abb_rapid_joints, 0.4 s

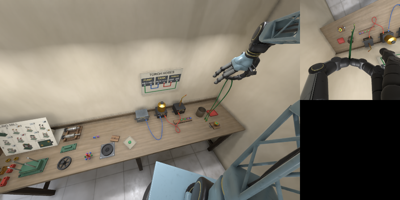R joints 16 11 3 93 -1 60 -107, 710 -147 1445, 26 -6 -96, -8 99 -8, 0, tips 0 -12 159, 30 95 176, 0 8 161, -30 94 176. Torso joints 660. Base. Head 15 45. Camera 19 225 1814, 68 19 -71, 27 -96 0
MoveAbsJ [15.7,10.7,3.5,93.4,-0.9,60.4,-107.2], vmax, fine, tool0;
g_MoveTo 0.0;
Set_thumb [0.0,-12.3,159.0];
Set_index [30.3,94.9,175.8];
Set_middle [0.0,8.0,161.5];
Set_ring [-30.3,94.1,176.0];
Set_torso [659.5];
Set_base [0.0,0.0,0.0];
Set_head [15.4,44.9];

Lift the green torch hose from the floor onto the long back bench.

Set_thumb [0.0,0.3,150.7];
Set_index [30.3,94.0,175.9];
Set_middle [0.0,-12.8,147.2];
Set_ring [-30.3,94.2,175.9];
